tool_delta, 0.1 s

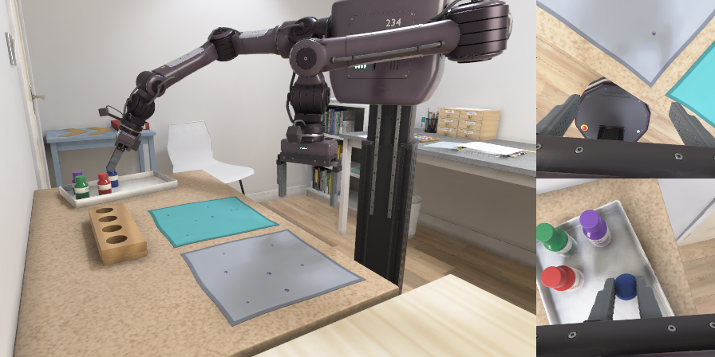R -485 264 1095, -46 87 -18, -37 0 93, 24. L 85 243 749, 0 100 0, -86 0 50, 110. Base. Camera 335, 0 27 96, 100 0 0

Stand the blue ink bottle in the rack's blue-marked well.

R514500475500500500490 L500500500500500500500 B500500500
